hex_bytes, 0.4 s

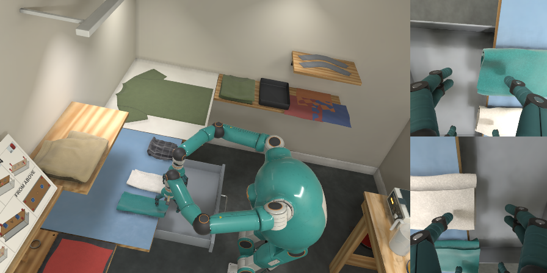R 25 1506 1342, -3 100 0, 99 3 -13, 94, tips 0 -56 145, 12 55 147, -12 55 147. L -1 1506 1182, -4 100 1, -99 -4 14, 94, tips 0 56 146, 12 -55 147, -12 -54 146. Base. Camera 2351, 8 64 76, 99 -13 0

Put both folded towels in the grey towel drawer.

81888982AAED8097FD79980084280080078080080077A8007F178782750F80B80274C8007BF80180087A8008008558007FB800800
